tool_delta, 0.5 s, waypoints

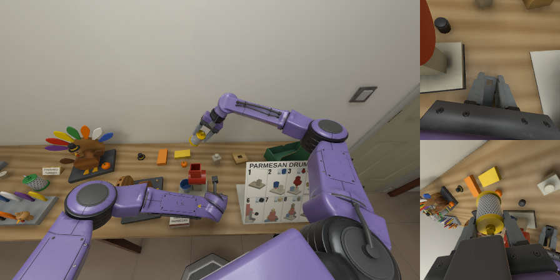R -47 473 502, -58 82 -4, 81 56 -15, 52. L 37 677 292, 13 82 56, 97 0 -23, 25. Base. Camera 1547, 0 71 71, 100 0 0

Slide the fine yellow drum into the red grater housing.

R500499499500500500495 L499500502500500500521 B500500500
